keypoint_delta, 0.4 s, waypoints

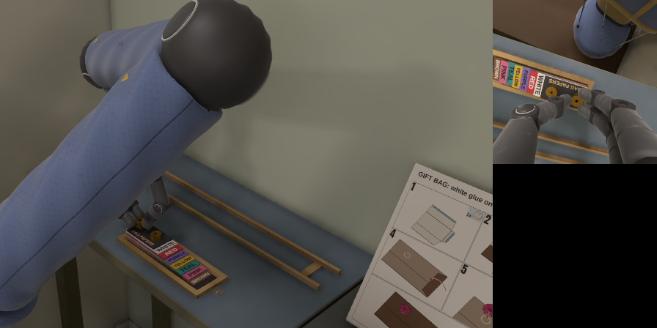R -178 718 1065, 0 100 0, -87 0 50, 10, tips 0 -17 176, 15 15 178, -15 16 178. Base. Camera 775, 2 48 87, 100 -4 0

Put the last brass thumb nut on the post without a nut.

R501500499502500498495500503t500498500i500502500m500503500 B500500500
